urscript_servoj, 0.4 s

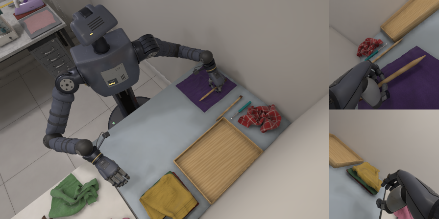R joints 32 44 -26 120 38 -57 23, 585 -176 922, 46 20 -86, 79 35 50, 35, tips 16 22 124, 21 72 125, 4 72 125, -12 72 121, -27 75 109. L joints -25 40 48 126 51 -82 6, 359 502 823, 4 1 -100, -97 -22 -4, 1, tips 18 -34 106, 19 -56 108, 6 -44 64, -10 -42 58, -22 -41 52. Torso joints 586. Base. Camera 844 -22 1835, -45 17 -88, 47 88 -8
servoj([0.5620, 0.7692, -0.4452, 2.0968, 0.6562, -0.9931, 0.3932]) # right
rq_move(162) # right
set_thumb([0.016, 0.022, 0.124]) # right
set_index([0.021, 0.072, 0.125]) # right
set_middle([0.004, 0.072, 0.125]) # right
set_ring([-0.012, 0.072, 0.121]) # right
set_little([-0.027, 0.075, 0.109]) # right
servoj([-0.4397, 0.7020, 0.8292, 2.1945, 0.8939, -1.4370, 0.1131]) # left
rq_move(252) # left
set_thumb([0.018, -0.034, 0.106]) # left
set_index([0.019, -0.056, 0.108]) # left
set_middle([0.006, -0.044, 0.064]) # left
set_ring([-0.010, -0.042, 0.058]) # left
set_little([-0.022, -0.041, 0.052]) # left
set_torso([0.586])
set_base([0.000, 0.000, 0.0000])

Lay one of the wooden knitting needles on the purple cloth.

rq_move(161) # right
set_thumb([0.015, 0.022, 0.124]) # right
set_little([-0.028, 0.074, 0.110]) # right
servoj([-0.4997, 0.6262, 0.8642, 2.2028, 0.8886, -1.3957, 0.0495]) # left
rq_move(255) # left
set_thumb([0.018, -0.039, 0.104]) # left
set_index([0.019, -0.052, 0.106]) # left
set_ring([-0.010, -0.041, 0.058]) # left
set_base([0.000, 0.000, 0.0002])
